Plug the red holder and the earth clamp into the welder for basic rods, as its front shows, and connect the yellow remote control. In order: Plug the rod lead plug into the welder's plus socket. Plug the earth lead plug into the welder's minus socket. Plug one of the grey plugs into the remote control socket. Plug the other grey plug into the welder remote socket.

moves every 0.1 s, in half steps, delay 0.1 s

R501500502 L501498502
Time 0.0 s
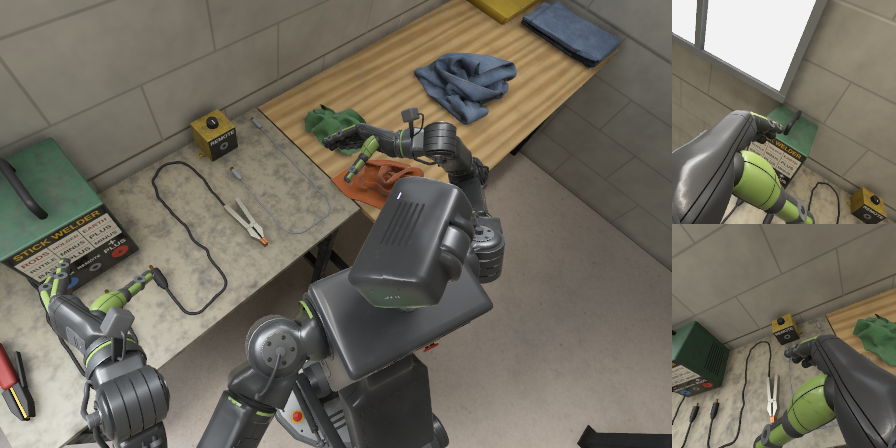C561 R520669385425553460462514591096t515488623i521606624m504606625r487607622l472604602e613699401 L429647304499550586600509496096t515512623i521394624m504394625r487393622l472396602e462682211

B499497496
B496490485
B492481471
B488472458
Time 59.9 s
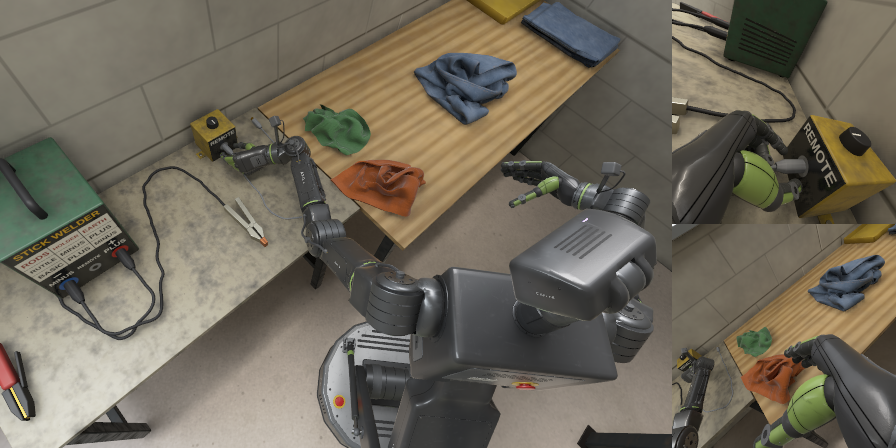C561 R622670378415553504513514598096t515488623i521606624m504606625r487607622l472604602e709699344 L447739439434546559566499575020t515478624i515429625m506457574r490460566l479461561e519718358

L527454479l500500499
L535438482
L542426493
L548420506l500500499
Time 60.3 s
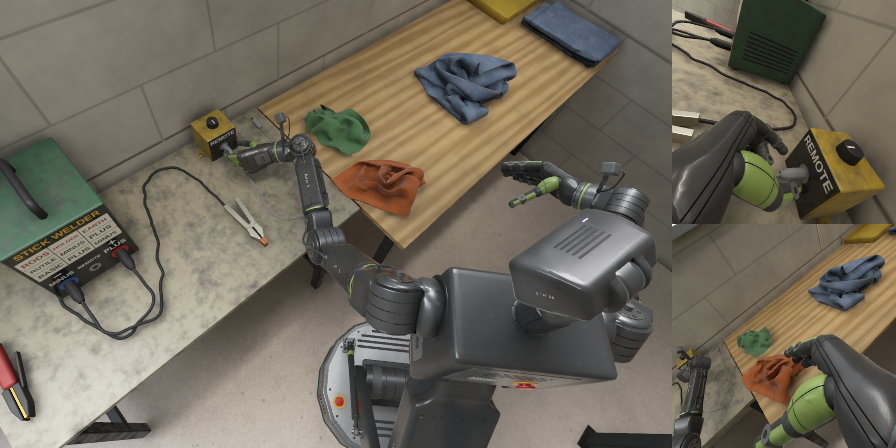C561 R622670377415553504513514598096t515488623i521606624m504606625r487607622l472604602e709699344 L453729436434546559566499575020t515478624i515429625m506456574r490460566l479461561e521722355

L553414515
L553414518
L551416516
L550414515
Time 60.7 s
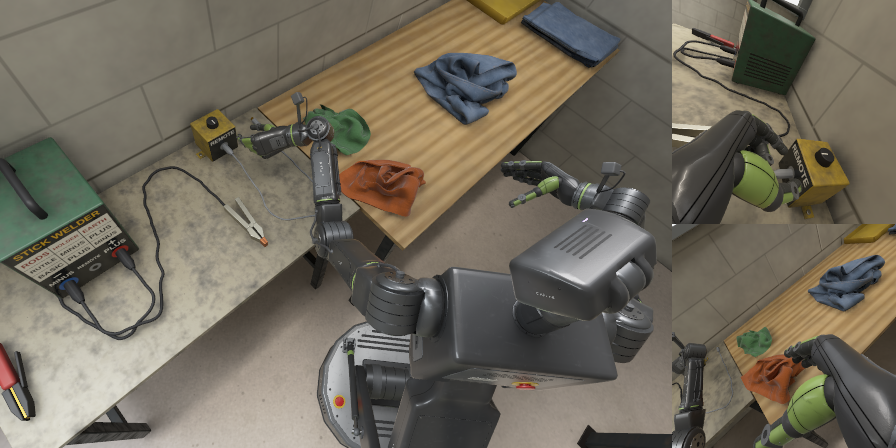C561 R622670378415553504514515598096t515488623i521606624m504606625r487607622l472604602e709699344 L464711439434546559566499575020t515478624i515429625m506456574r490460566l479461560e526718361

L551414516
L549420513
L542434511
L529450509
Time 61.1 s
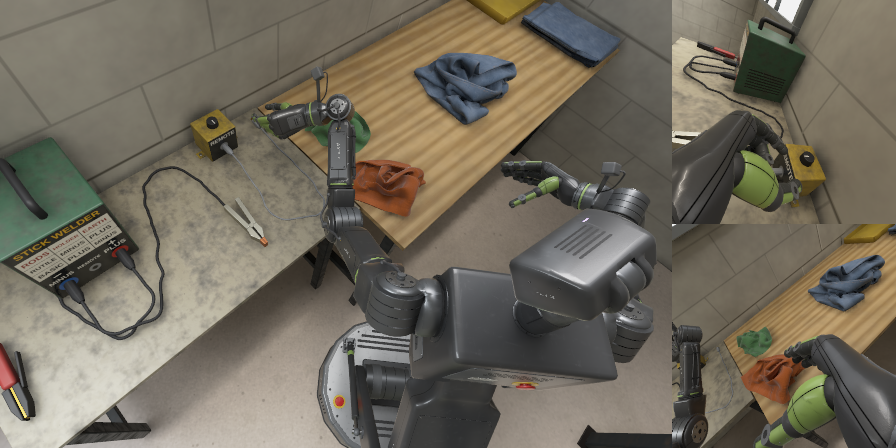C561 R622670378415553504513514598096t515488623i521606624m504606625r487607622l472604602e709699344 L476692442434546559566499575020t515478624i515429625m506456574r490460566l479461560e531710368

L517470504
L508486501
L502496499
hold
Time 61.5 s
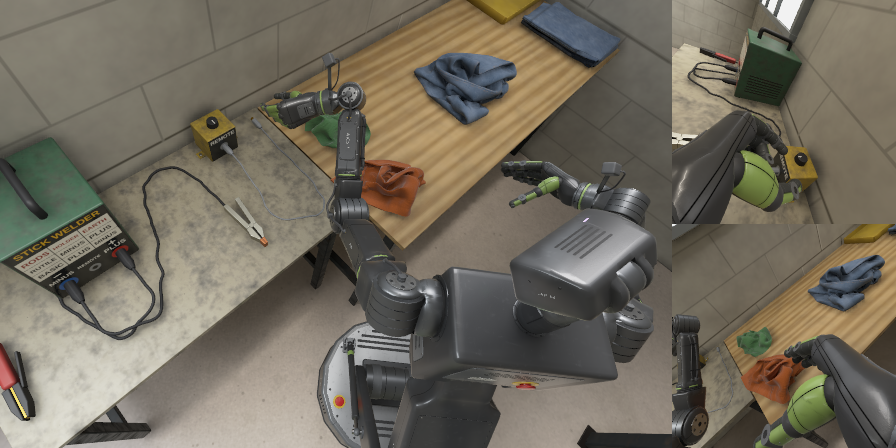C561 R622670378415553504513514598096t515488623i521606624m504606625r487607622l472604602e709699344 L478689443434546559566499575020t515478624i515429625m506456574r490460566l479461560e533708370

hold
hold
hold
L499498496
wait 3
B500500497
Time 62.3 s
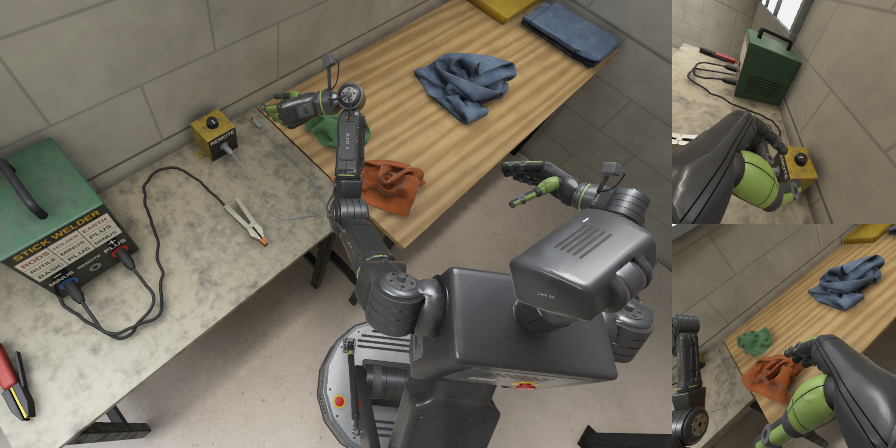C561 R622670378415553504513514598096t515488623i521606624m504606625r487607622l472604602e709699344 L478689443434546559566499575020t515478624i515429625m506456574r490460566l479461560e533708370

B499502488
B498505474
B498508459
L497498497 B498509447
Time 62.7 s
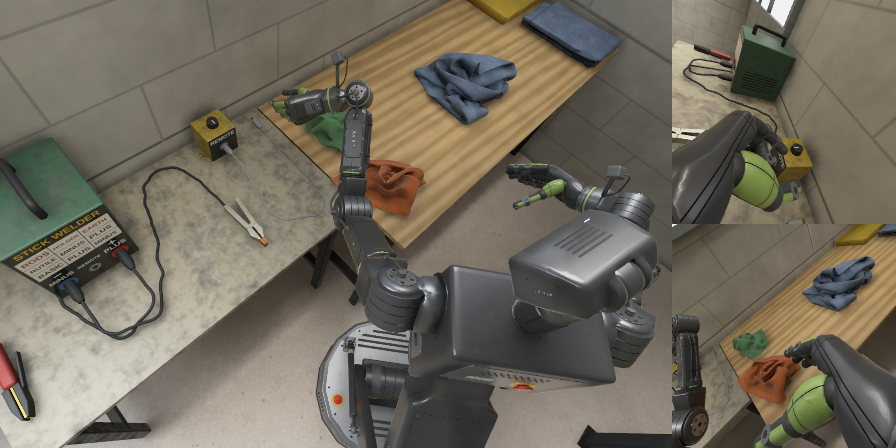C561 R626670375416553510520515597096t515488623i521606624m504606625r487607622l472604602e711699336 L487689451438546564571499570020t515478624i515429625m506456574r490460566l479461560e537708374

B497511438
B496512432
B496513427
B497513427
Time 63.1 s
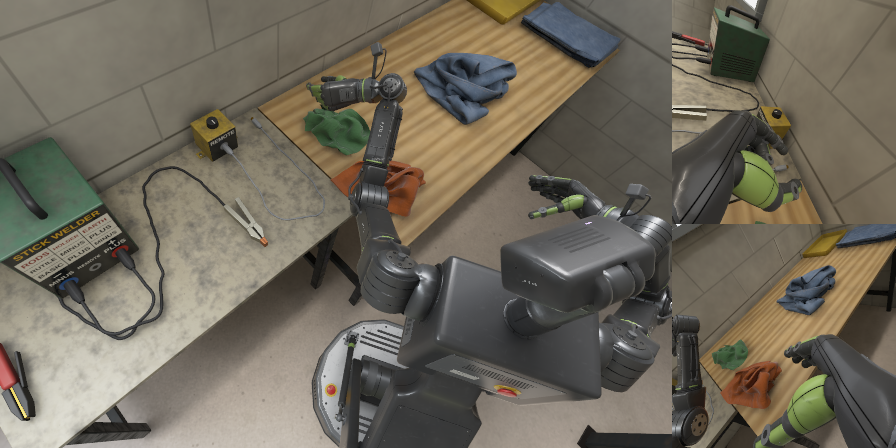C561 R638670367419553527540514591096t515488623i521606624m504606625r487607622l472604602e713699311 L517689469452546575584499554020t515478624i515429625m506456574r490460566l479461560e550708384

B497513432
B497512438
B497510445
B498507456
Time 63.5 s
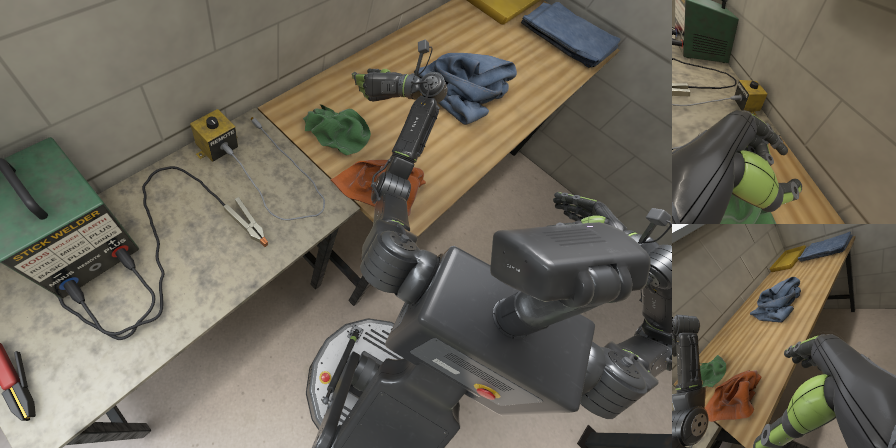C561 R647670358426553542556515581096t515488623i521606624m504606625r487607622l472604602e710699289 L548689482467546583593499537020t515478624i515429625m506456574r490460566l479461560e564708392

B498505470
B499503485
hold
hold
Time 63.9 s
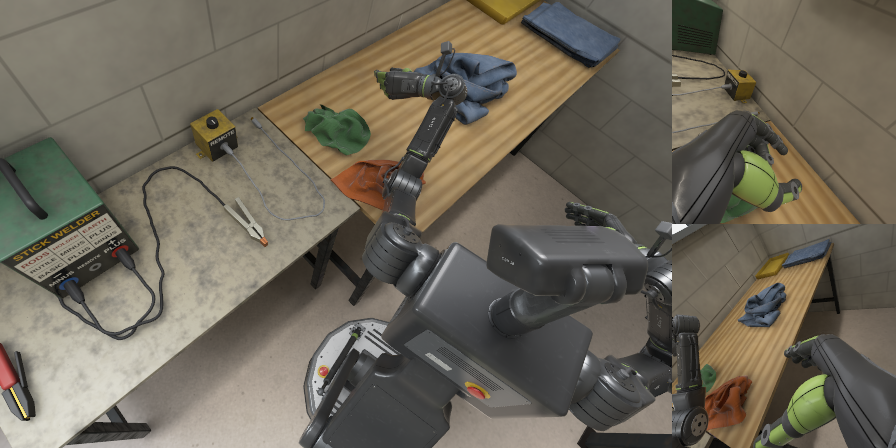C561 R650670355429553546561514578096t515488623i521606624m504606625r487607622l472604602e708699282 L558689484472546584595499532020t515478624i515429625m506456574r490460566l479461560e569708393

hold
hold
hold
L473510494499496498500
L447524491496494498500
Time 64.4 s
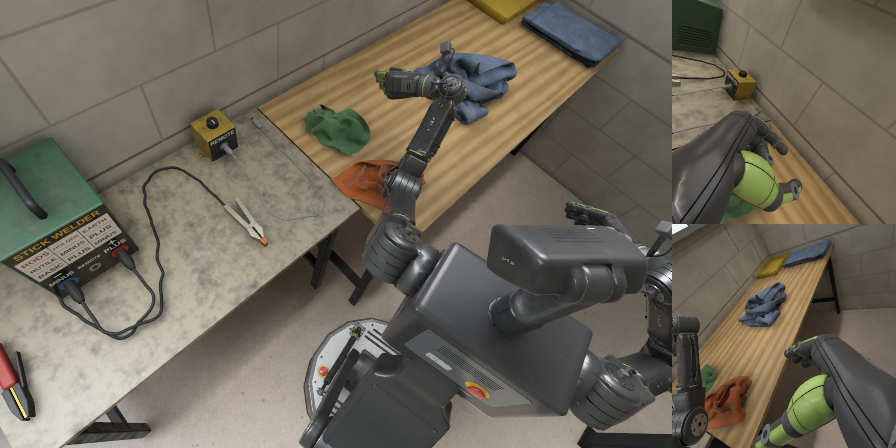C561 R650670355429553546561514578096t515488623i521606624m504606625r487607622l472604602e708699282 L557689484472546584595499532020t515478624i515429625m506456574r490460566l479461560e568709393

L426536488493490495500
L413540486493488495500
L409544484492488497500
L406546481490488495500
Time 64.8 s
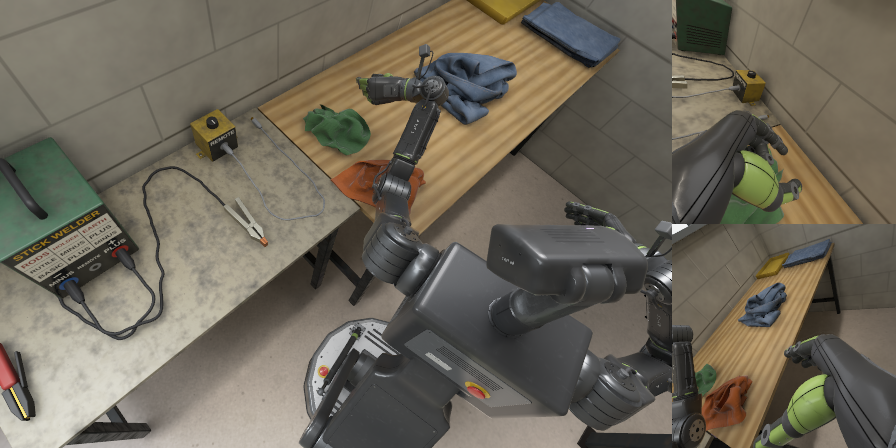C561 R650670355429553546561514578096t515488623i521606624m504606625r487607622l472604602e708699282 L538699481466552579592498540020t515478624i515429625m506456574r490460566l479461560e559715391

L409544481490488495500
L409544481490486495500
L408544483493486495500
L408546480492486494500
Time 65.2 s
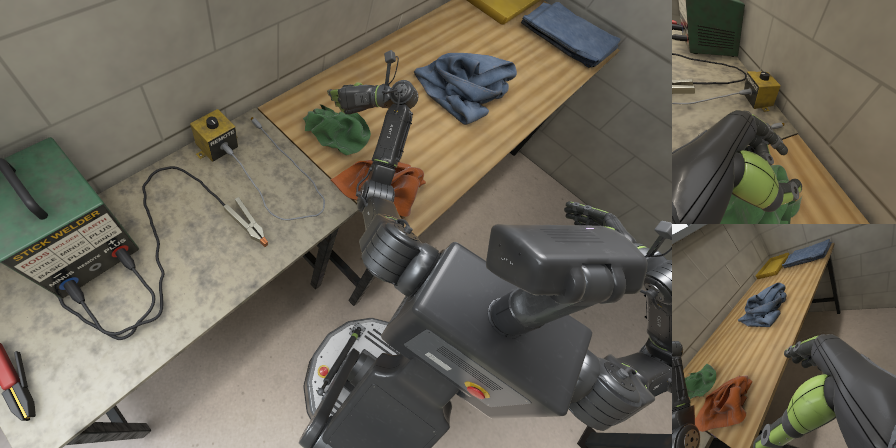C561 R650670355429553546561514578096t515488623i521606624m504606625r487607622l472604602e708699282 L520708478462557573588498548020t515478624i515429625m506456574r490460566l479461560e550719389

L409544478490486495500
L411542480490488495500
L409544478492488497500e452504494
L409544478492486497500
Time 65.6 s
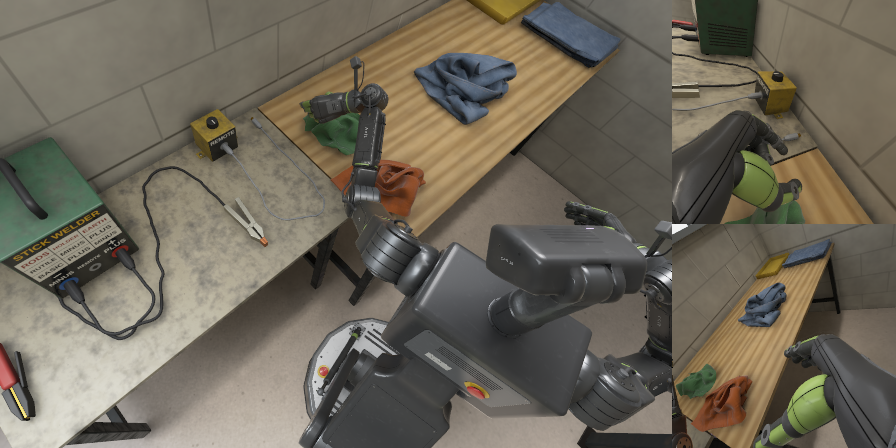C561 R650670355429553546561514578096t515488623i521606624m504606625r487607622l472604602e708699282 L500719474458563565583498556020t515478624i515429625m506456574r490460566l479461560e540721387

L409544478490486495500
L412544481490488495500
L420548490493490495500
L429550498495490497500
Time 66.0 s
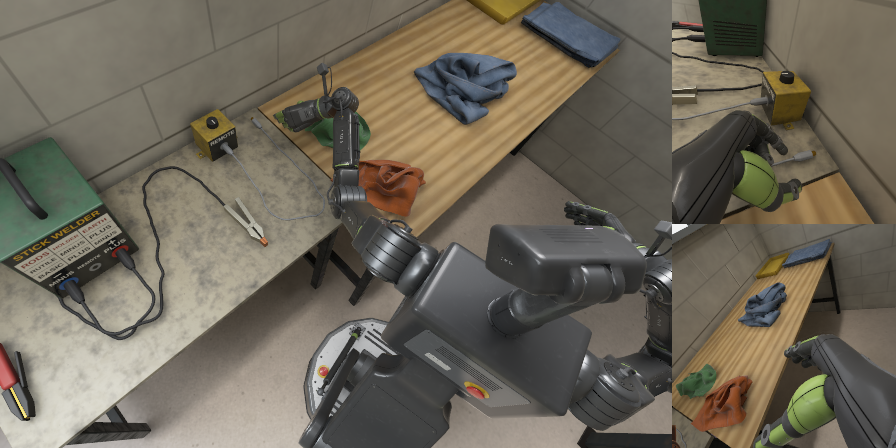C561 R649670355429553546561514578096t515488623i521606624m504606625r487607622l472604602e708699282 L480729470454569556577500564020t515478624i515429625m506456574r490460566l479461560e532719387

L453542507
L474530510
L491512505
L500500500500500500500
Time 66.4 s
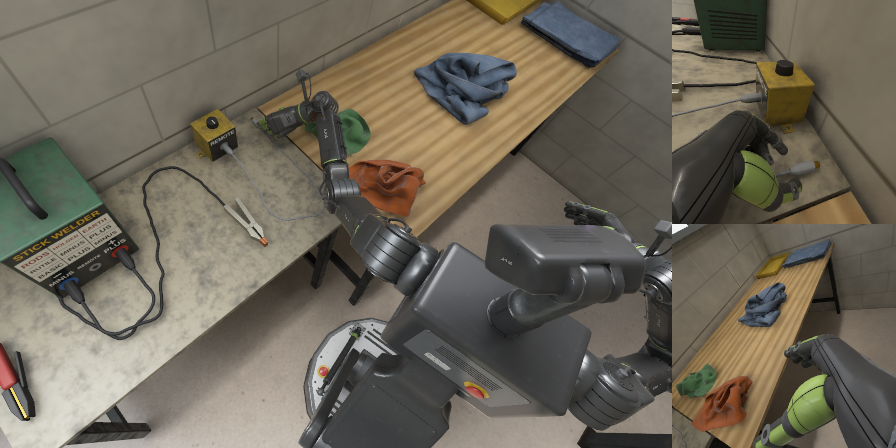C561 R649670355429553546561514578096t515488623i521606624m504606625r487607622l472604602e708699282 L471739472453571553575500566020t515478624i515429625m506456574r490460566l479461560e529715389

hold
L500496497
hold
hold
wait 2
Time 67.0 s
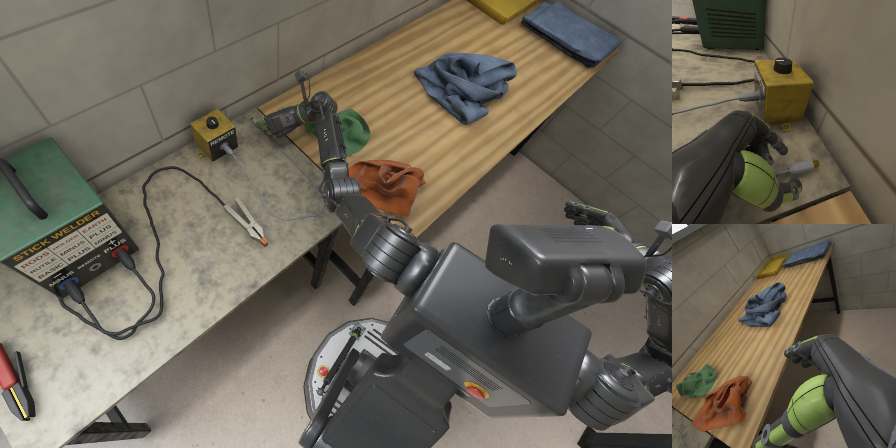C561 R649670355429553546561514578096t515488623i521606624m504606625r487607622l472604602e708699282 L471739472453571553575500566020t515478624i515429625m506456574r490460566l479461560e529715390

L502494499
hold
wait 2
L481508506t500497500i500502500
L464522516t501489498i501509499m500500498r500500499l500500498
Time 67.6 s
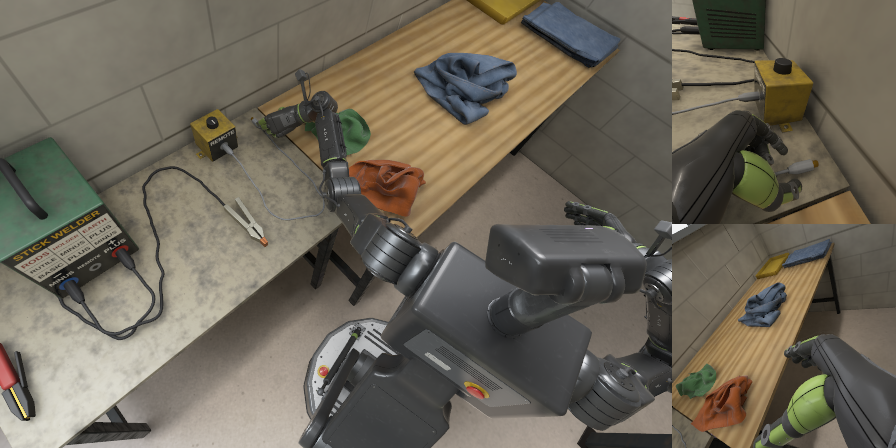C561 R650670355429553546561514578096t515488623i521606624m504606625r487607622l472604602e708699282 L470739473453571553575500566019t515477624i515429625m506456574r490460566l479461560e529714390

L466530516t500496500i500503500m500500499r501500500l500500499
L479532510t501488497i502511497m500500498r500500498l500499498
L491530502t499506501i499496501m500500501r500500501l501500501
L499524498
